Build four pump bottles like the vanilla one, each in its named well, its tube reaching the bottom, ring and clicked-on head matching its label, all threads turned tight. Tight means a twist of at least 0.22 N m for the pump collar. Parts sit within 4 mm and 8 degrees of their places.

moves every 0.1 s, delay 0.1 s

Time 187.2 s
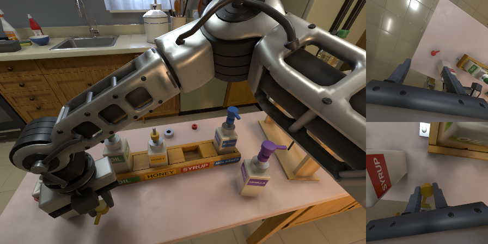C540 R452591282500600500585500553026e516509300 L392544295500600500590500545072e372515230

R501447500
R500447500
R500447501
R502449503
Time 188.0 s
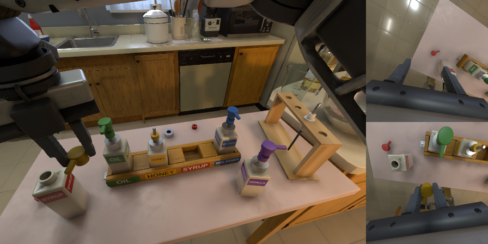C540 R457549288500600501583500555026e527492297 L392544295500600500590500545072e372515231

R532495541499495500500
R532504541500495499500
R532510541501495499500
R530516538501496500500
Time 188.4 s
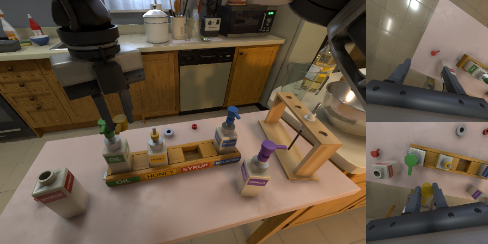C540 R470548305500600500579500561026e541493302 L392544295500600500590500545072e372515230

R526521533500496500500
R518522523
R509518512
R503510504501499500500
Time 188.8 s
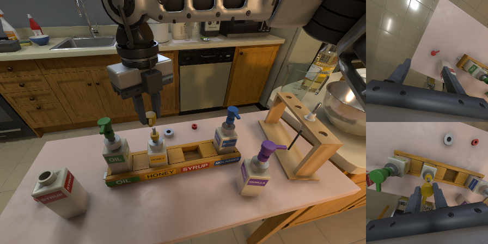C540 R480556317500600500576500565026e551499306 L392544295500600500590500545072e372515230

hold
R500500500500500500500
hold
R499501499
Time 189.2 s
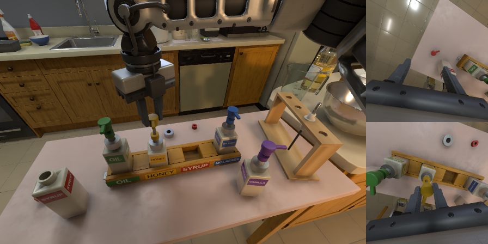C540 R481558318500600500576500565026e552500307 L392544295500600500590500545072e372515230

R499506499
R499512500500501500500
R499515501
R500515500
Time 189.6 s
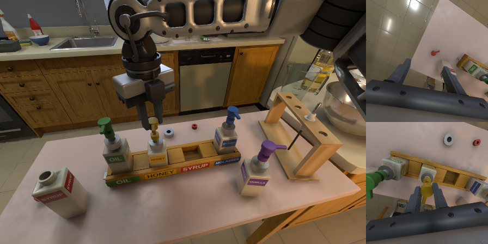C540 R480561318500600500577500564026e552501307 L392544295500600500590500545072e372515230

R500517499
R500519499
R499519499
R499515499
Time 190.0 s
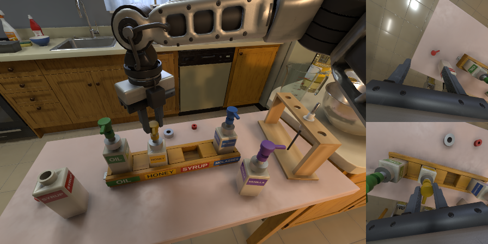C540 R480564318499600501577500564026e551503308 L392544295500600500590500545072e372515231

R499504499
R499496499
R499494499
R500494499
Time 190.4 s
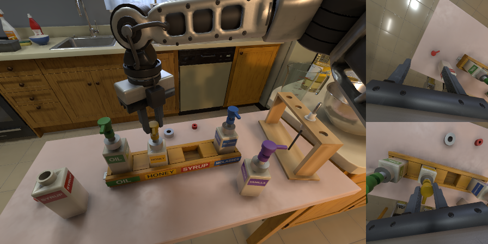C540 R480563317500600500577500564026e551503308 L392544295500600500590500545072e372515230

hold
hold
hold
R500502500
R500504500
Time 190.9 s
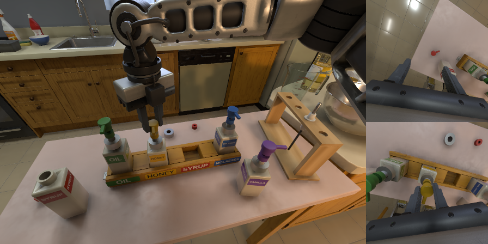C540 R480562317500600500577500564026e552502308 L392544295500600500590500545072e372515230

R500503500
R500500500500500500516
R500499500
L500500500
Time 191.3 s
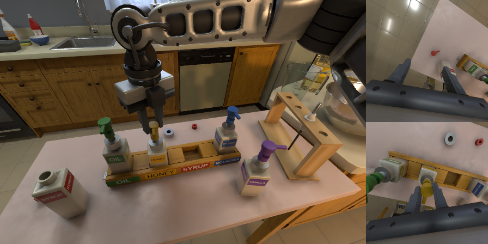C540 R480564317500600500577500564032e551503308 L392544295500600500590500545072e372515230

hold
R500499500 L501501500
R500491500 L507507499500501500500
R502483500 L515514497
R511480501500499500500 L530517494500502500500
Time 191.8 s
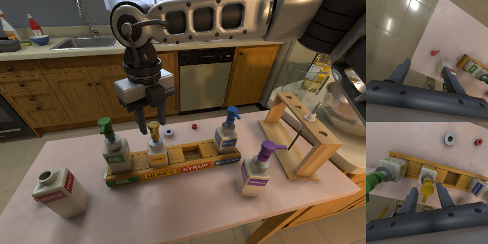C540 R480562317500600500577500564042e552502308 L393545295500600500590500544072e372515230

R522481503500497500500 L544517492500504500500
R536483505500495500500e533492494 L552515491500505500500
R546486506500493500492 L553515491500505500500
R551489506500493500500 L551517491500504500500e506493518
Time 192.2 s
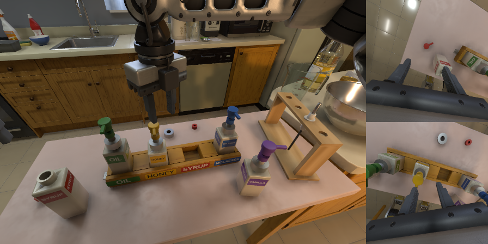C540 R489554319500600500574500567042e560499306 L410552291500600500592500540072e372516233

R552491506500493500500 L546520491499504499500e507493519
R553492506500493499500 L531520494
R552493506499493499500 L516519497500501499500
R552494507499493499500 L506512499
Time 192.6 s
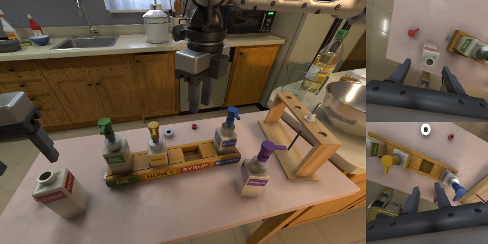C540 R511550321500600501566500575034e581500301 L428560288500600499594501535072e375514240

R552495507500492500500
R553495507500492500500
R553496506500493499500e533512477
R552497506500493499500e530511476
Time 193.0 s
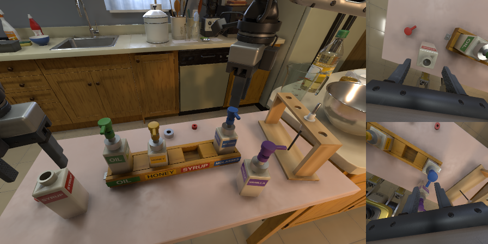C540 R534547324499600500557501582034e598506293 L430563288500600500594500534072e375515241

R552498506500493499500
R553498507500493500500
R553499507500493500500
R553501507500493499500
